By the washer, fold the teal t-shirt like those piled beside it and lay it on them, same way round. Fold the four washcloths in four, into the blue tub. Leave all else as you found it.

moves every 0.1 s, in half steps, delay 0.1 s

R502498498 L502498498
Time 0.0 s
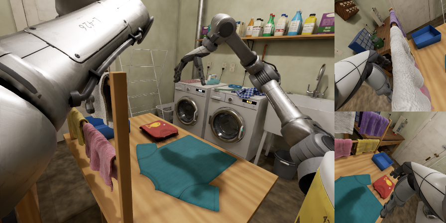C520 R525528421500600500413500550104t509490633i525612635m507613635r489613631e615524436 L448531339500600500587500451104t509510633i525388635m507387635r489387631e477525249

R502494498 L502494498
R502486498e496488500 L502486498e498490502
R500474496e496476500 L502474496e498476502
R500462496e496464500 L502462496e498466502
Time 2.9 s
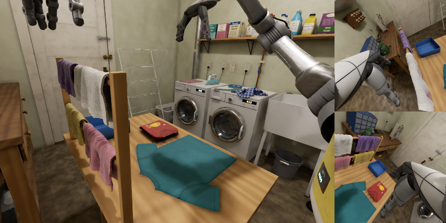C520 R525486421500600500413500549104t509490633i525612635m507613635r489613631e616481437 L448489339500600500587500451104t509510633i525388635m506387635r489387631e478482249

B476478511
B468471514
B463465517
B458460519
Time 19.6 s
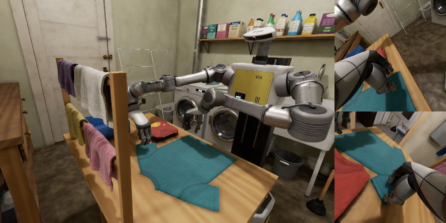C520 R475603423501600500565500424033t515526634i525575635m506576635r489576631e503549513 L539600450500600500570500429034t514474634i525424635m506425635r489424631e618549369

L498520510500508500500
L502506504
hold
hold
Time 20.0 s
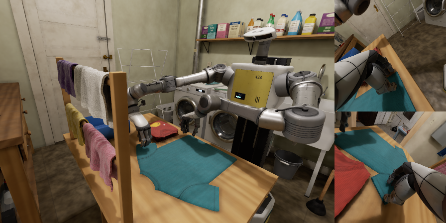C520 R475605423500600500566500425033t515526634i525575635m506576635r489576631e504549512 L538605452500600500566500424034t514474634i525424635m506425635r489424631e616552371

hold
hold
hold
R504498500 L504496500
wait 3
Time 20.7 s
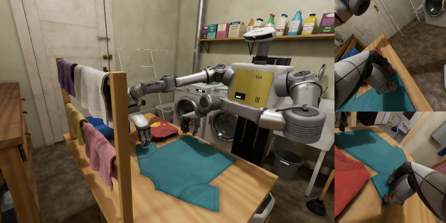C520 R475605423500600500566500425033t515526634i525575635m506576635r489576631e504549512 L538605452500600500566500425034t514474634i525424635m506425635r489424631e616552371

R500500504 L502502504
R498504506 L502504506
R498508506 L502508508
R500510506 L500510508
R500512504 L500512504
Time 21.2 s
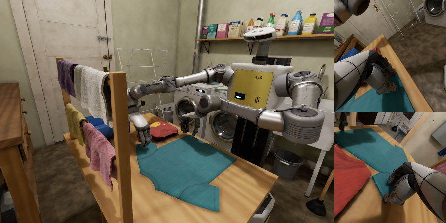C520 R474606424500600500566500425033t515526634i525575635m506576635r489576631e504550512 L538606453500600500566500425034t514474634i525424635m506425635r489424631e616553372

R502512502 L500512502
R504510502 L502512500
R502508502 L504510500
L504506500
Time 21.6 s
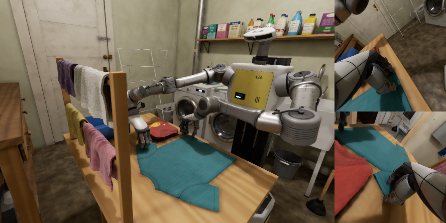C520 R474610424500600500566500425033t515526634i525575635m506576635r489576631e504552512 L537609454500600500566500425034t514474634i525424635m506425635r489424631e616555373

hold
hold
hold
R504502500 L502502500
R504504500 L502504500
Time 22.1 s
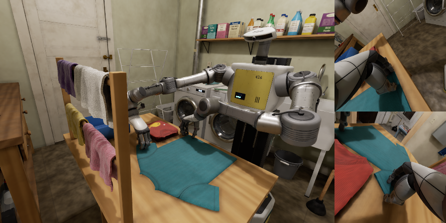C520 R474610424500600500566500425033t515526634i525576635m506576635r489576631e504552512 L537610454500600500566500425034t514474634i525424635m506425635r489424631e616555373

Rm500500501 L502504500
R502504502500500500500
hold
hold
